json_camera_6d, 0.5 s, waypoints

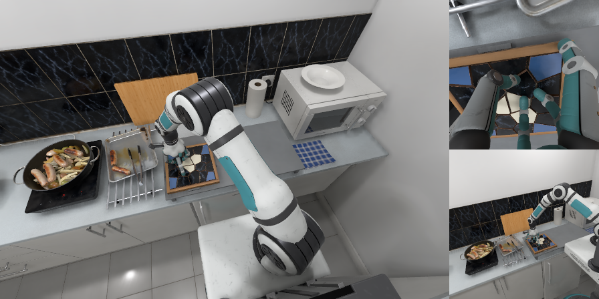R -239 48 953, -1 59 81, 75 -53 39, 35, tips 0 -25 146, 89 -29 145, 16 21 147, -15 20 147, -89 -29 145. Base. Camera 898, 0 -59 -81
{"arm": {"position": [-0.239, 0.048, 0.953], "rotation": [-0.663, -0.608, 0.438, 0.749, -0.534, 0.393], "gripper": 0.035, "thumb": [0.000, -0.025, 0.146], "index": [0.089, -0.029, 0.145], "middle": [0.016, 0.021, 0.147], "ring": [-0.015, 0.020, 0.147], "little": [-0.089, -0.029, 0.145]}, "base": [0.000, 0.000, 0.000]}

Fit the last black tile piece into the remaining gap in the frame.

{"arm": {"position": [-0.239, 0.043, 0.947], "rotation": [-0.663, -0.608, 0.438, 0.749, -0.534, 0.393], "gripper": 0.094, "thumb": [0.000, -0.055, 0.147], "index": [0.111, -0.036, 0.131], "middle": [0.032, 0.045, 0.147], "ring": [-0.032, 0.044, 0.147], "little": [-0.112, -0.036, 0.129]}, "base": [0.000, 0.000, 0.000]}
